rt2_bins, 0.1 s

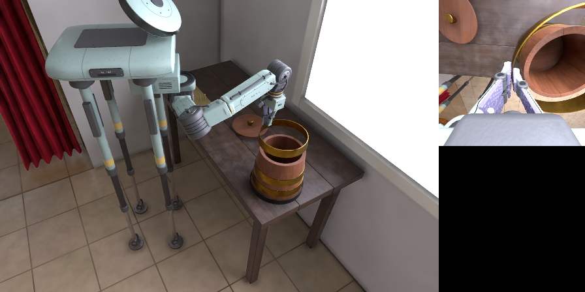R 592 -192 274, -4 5 -100, 45 -89 -6, 2. Base. Camera 293 -1200 1103, 7 72 -69, 100 -8 1

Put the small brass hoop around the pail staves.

0 128 123 128 129 127 125 255 128 128 128
